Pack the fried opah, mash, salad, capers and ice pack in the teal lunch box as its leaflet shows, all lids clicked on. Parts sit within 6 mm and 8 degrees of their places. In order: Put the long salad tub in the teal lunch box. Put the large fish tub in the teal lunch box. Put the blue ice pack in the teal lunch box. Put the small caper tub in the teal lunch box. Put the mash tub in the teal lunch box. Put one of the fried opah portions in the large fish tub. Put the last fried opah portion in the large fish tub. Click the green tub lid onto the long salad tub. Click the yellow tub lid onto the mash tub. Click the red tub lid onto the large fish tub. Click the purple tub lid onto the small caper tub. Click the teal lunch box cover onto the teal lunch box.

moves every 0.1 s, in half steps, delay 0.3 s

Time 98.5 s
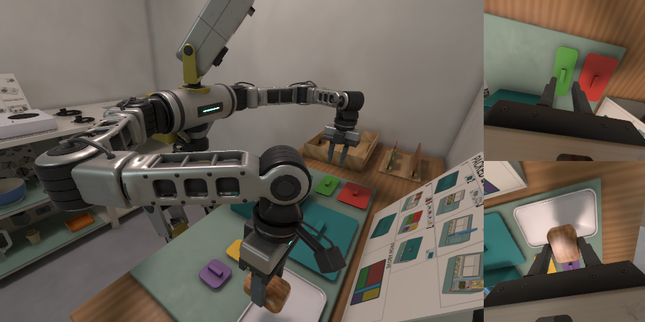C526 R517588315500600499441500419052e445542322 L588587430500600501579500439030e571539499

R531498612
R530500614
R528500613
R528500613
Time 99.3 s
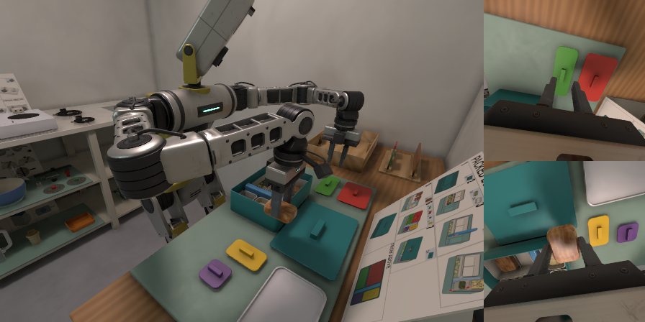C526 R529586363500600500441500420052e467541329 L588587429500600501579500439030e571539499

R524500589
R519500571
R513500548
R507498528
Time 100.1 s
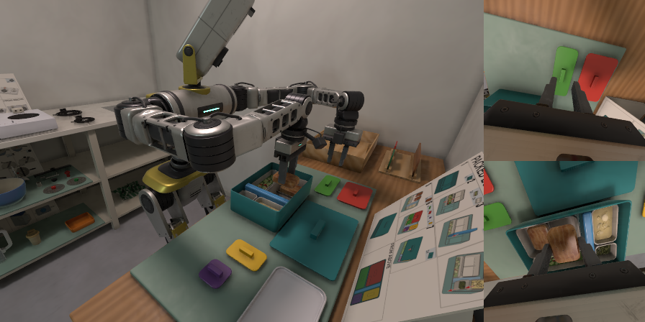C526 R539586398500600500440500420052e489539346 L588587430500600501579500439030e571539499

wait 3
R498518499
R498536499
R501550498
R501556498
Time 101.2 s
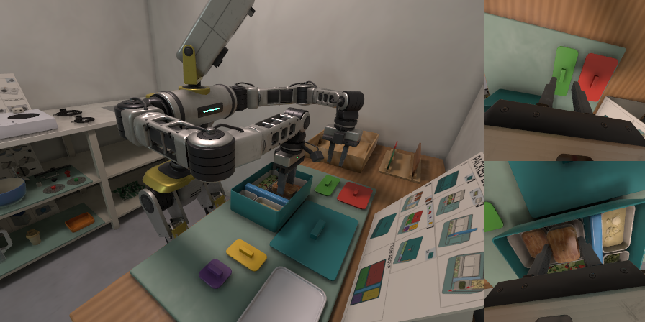C526 R539597398499600500440500420052e489544346 L588587430500600501579500439030e571539499

R501520498
R501516498
R500514500
R500510500
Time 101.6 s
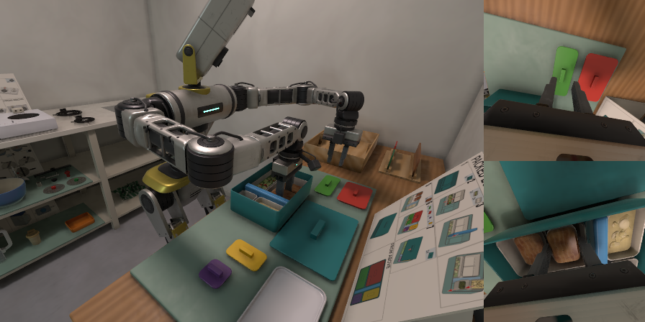C526 R538602398500600500440500420052e489547345 L588587430500600501579500439030e571539499

hold
hold
R500502500500498500510 L494506493
R500502500500498500505 L489516486500498500500
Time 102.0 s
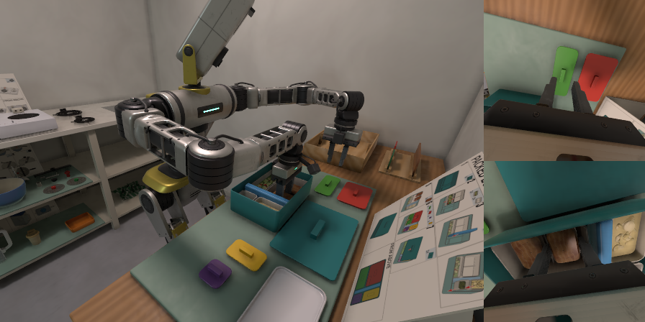C526 R539604398500600500440500420052e489549346 L588587430500600501579500439030e571539499

R498500499500500500500 L487530485
R498494499 L492540489
R500476500 L496536494
R502458501 L498524499
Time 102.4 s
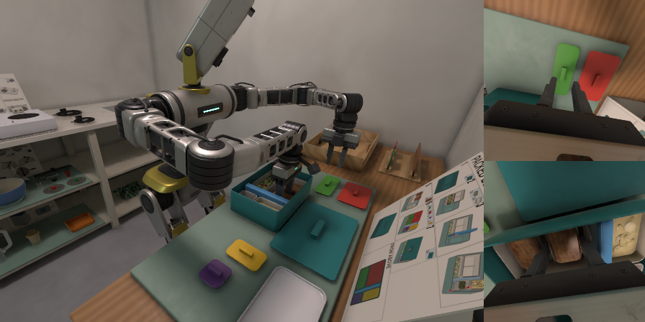C526 R539605398500600500441500420057e489549346 L586589428500600501580500440030e571540498

R502436501 L500510500
R500422500 L502504501
R495426496 L500502500500498500500
R492442485
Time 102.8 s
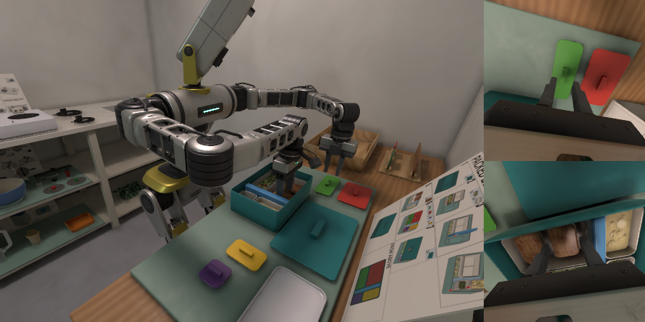C526 R539598398500600500440500420057e489547345 L586595427500600501580500440030e571542497

R479462461 L500500500
R464478436500500500473
R452490415
R445496405
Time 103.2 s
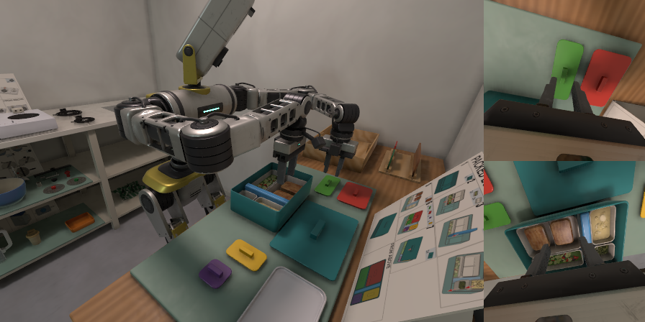C526 R537584395500600500440500420057e488539345 L586596427500600501580500441030e571543497

R444500403
R444502403
R444506403
R446512404
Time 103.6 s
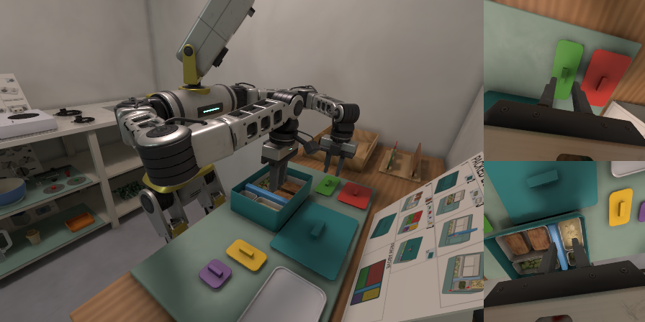C526 R527582377501600500440501420030e474539333 L586596427500600501580500441030e571543497

R450524410
R454536420
R465546439499500502500
R479548461
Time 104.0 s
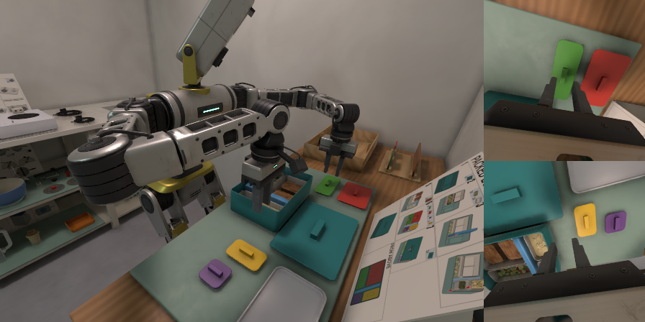C526 R515584357501600500440501420030e454541324 L586596427500600501580500441030e571543497

R491540482
R494528493
R498514499
hold
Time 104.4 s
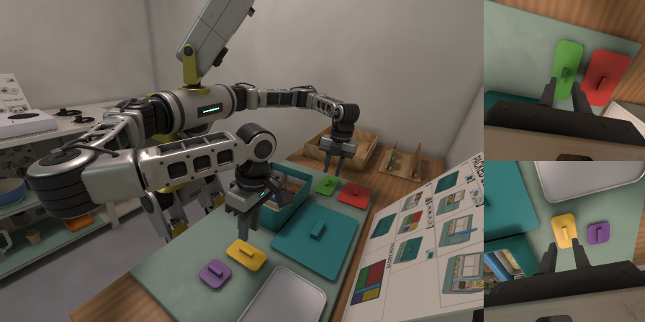C526 R509593345500600500440500420030e442546321 L586596427500600501580500441030e571543497

hold
hold
L498524499
L498546499
L497550501
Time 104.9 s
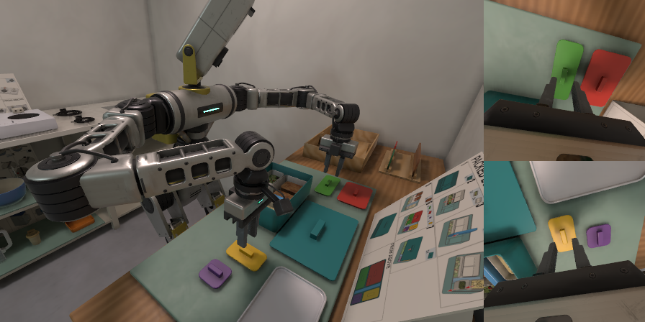C526 R508596345500600500440500420030e441547321 L586596427500600501580500441030e571543497

L498536499
L498524499
L500514500500500500470
hold
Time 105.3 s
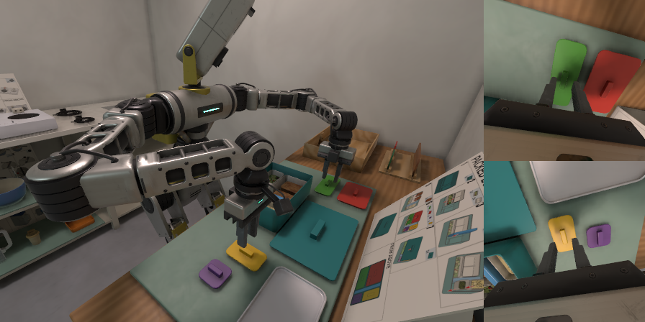C526 R508596345500600500440500420030e441547321 L585603427500600501580500441030e571546497

hold
hold
hold
hold
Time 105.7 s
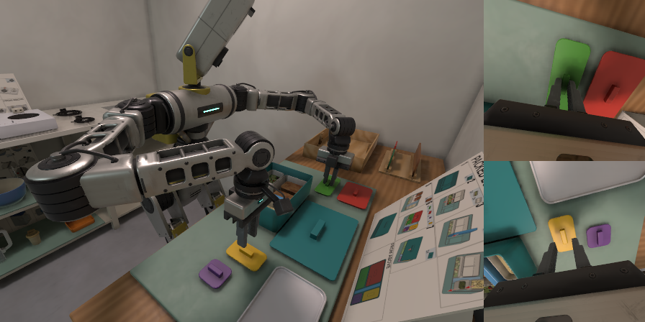C526 R508596345500600500440500420030e441547321 L585606427500600501580500441013e571547497

L500496500
L500480500
L500458500
L500434500
L498418499
L490422498e499466502
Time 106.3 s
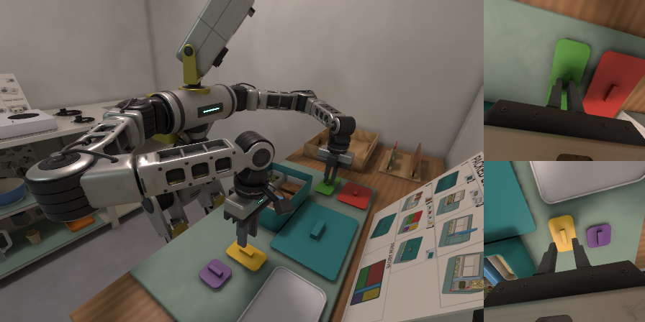C526 R508596345500600500440500420030e441547321 L585605426500600501580500440011e571547497

L476440495e499466497
L446460488e500480496
L417476483e501490489
L398488478
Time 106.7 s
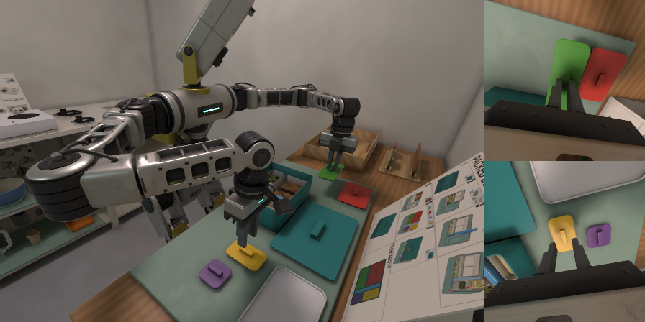C526 R508596345500600500440500420030e441547321 L584589426500600501580500441011e571540497

L389498478
L385500476
L385500476
L389500478
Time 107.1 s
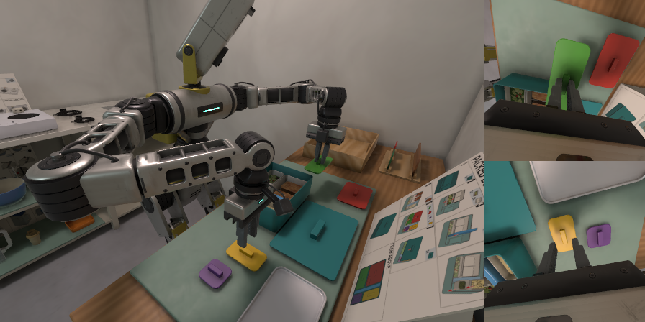C526 R508596345500600500440500420030e441547321 L569583423501600501580500441011e571537494

L395500479
L409500481
L427502485
L455508492
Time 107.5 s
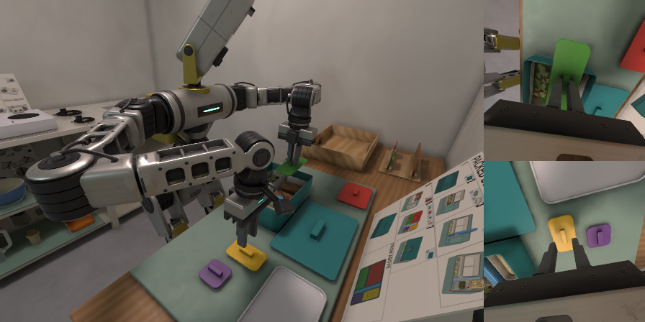C526 R508596345500600500440500420030e441547321 L544583418501600501580500440011e572536484

L476512495
L490510498e500496496
hold
hold
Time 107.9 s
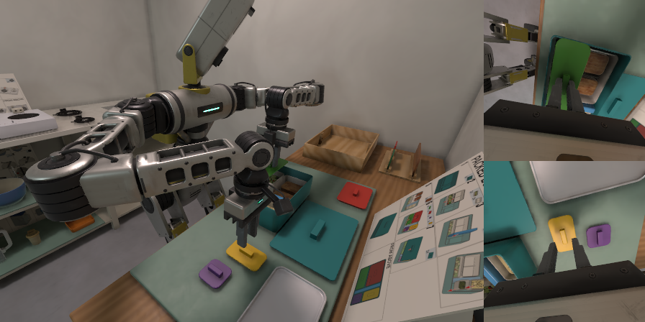C526 R508596345500600500440500420030e441547321 L529584415500600501580500440011e571535473

hold
hold
hold
hold
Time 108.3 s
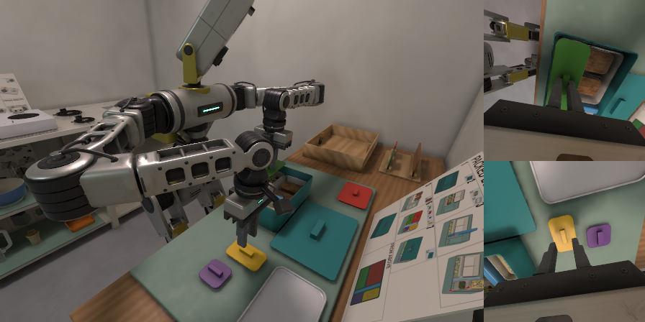C526 R508596345500600500440500420030e441547321 L527585415500600501580500441011e570534472

L501518498
L501536498
L501536503
L499526506
L499522506
L499522502
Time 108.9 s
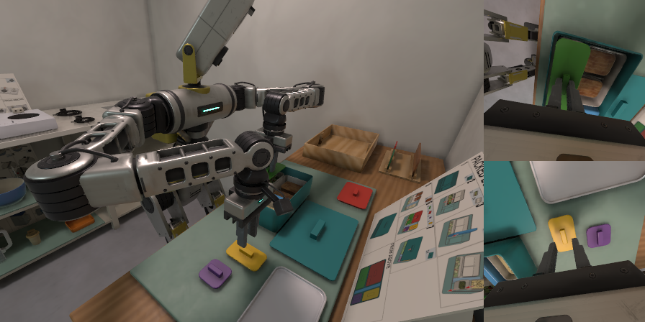C526 R508596345500600500440500420030e441547321 L528589415500600501580500441011e571536472

L500520500
L500516500
L500516500
L500520500500500500500
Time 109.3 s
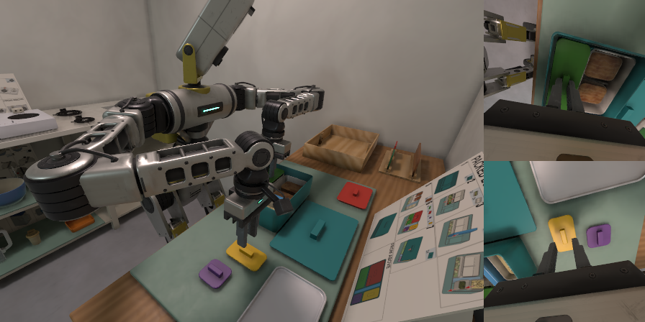C526 R508596345500600500440500420030e441547321 L528594416500600501580500441011e571539473

L500522500
hold
hold
R503524499 L500510500
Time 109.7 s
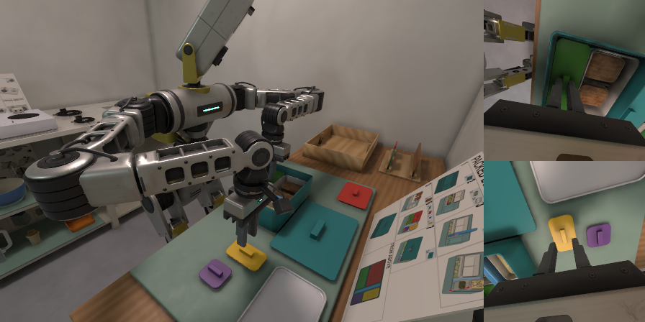C526 R508596345500600500440500420030e441547321 L528596416501600500580500441011e571540473

R503546499 L500504500500500500510
R502550501 L500502500500500500509
R501536503
R500522500 L499496502
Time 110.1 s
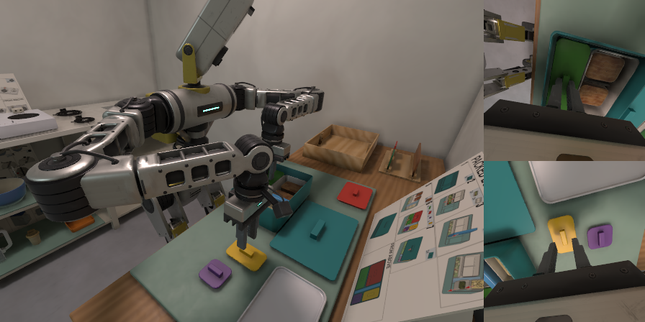C526 R508599345500600500440500420030e441547321 L528596416501600500580500440011e571540473

R500512500500500500470 L500490500
R500506500 L500474500
L500458500
R500502500 L507446499
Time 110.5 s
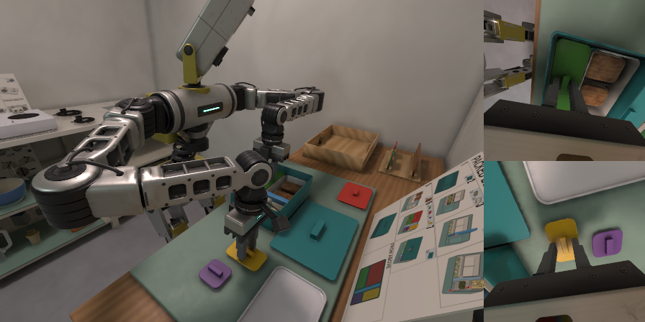C526 R508606345500600500440500420025e440551321 L527596416501600500580500440020e571540473

R500498500 L516444499
R500482500 L546458497
R503460504 L577476497500500500510
R509434518 L602490495
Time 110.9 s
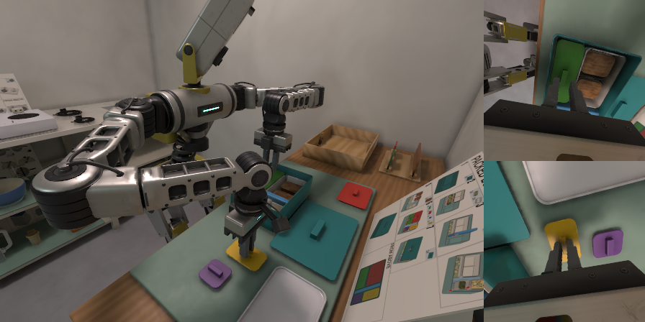C526 R508606345500600500440500420011e441551321 L528587416501600500580499441020e571536473

R516420536e530464501 L613498496
R526424561e555462506 L617502496
R536440583 L620502495500500500500
R541460595 L620502495e500502509
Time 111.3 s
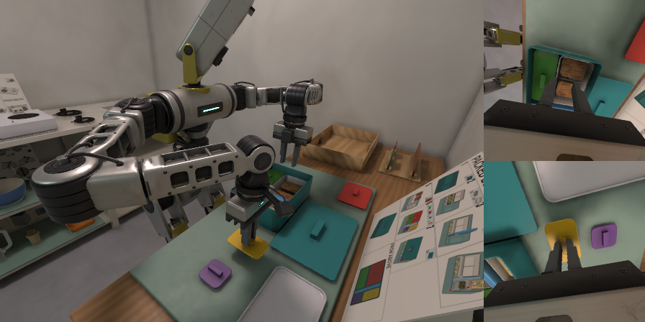C526 R510596348500600500440500420011e442548321 L546582415500600500580500440030e572535480

R543476596 L618502494e500498500
R538490587 L618504494e500500491
R531498570 L617512496501502498500
R520506543 L612522493
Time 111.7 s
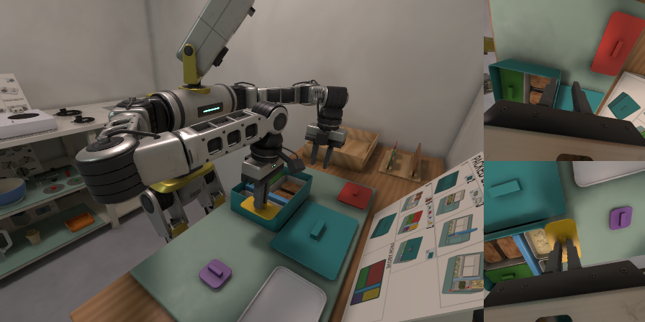C526 R517584365499600500440499420011e456541324 L571582414499600500580501440030e572536485

R509512522 L601534493
R505510509 L576546494
L551552495
R500502500 L528544498
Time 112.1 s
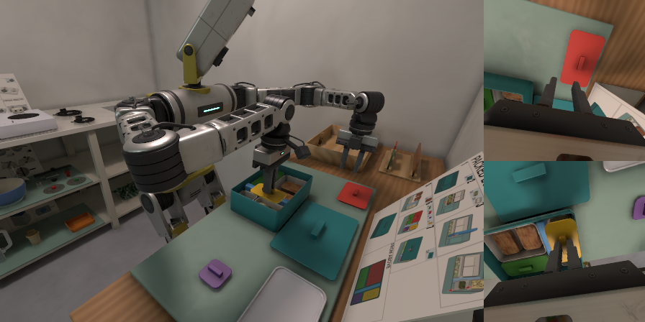C526 R523584378500600500440500420011e470540330 L595585413499600501580501440030e572537481

L510530498
L503516499
hold
hold
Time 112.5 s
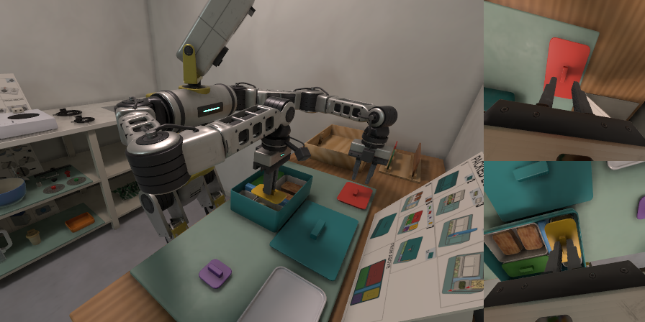C526 R523586379500600500440500420011e471541331 L605594412500600501580501440030e571541476

hold
R500516500
R500532500
R501536498
R501528494
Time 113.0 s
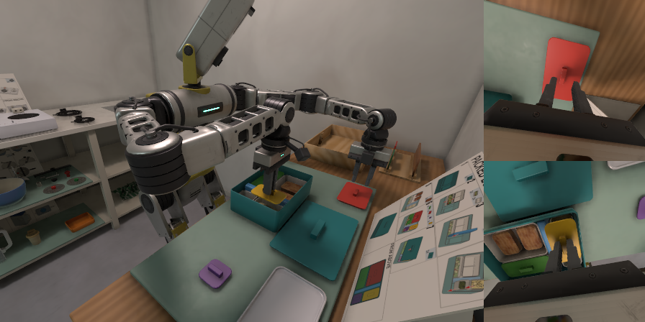C526 R523586379500600500440500420011e471541331 L605596412500600501580500440030e571542476

R501522494
R502520496
R503520499
R502518501
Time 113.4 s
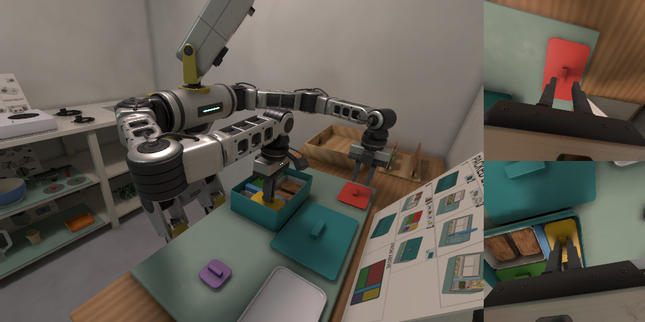C526 R523592378500600500440500420011e470544330 L605596412500600501580500440030e571542476

R500518500
R500522500
R500522500
hold
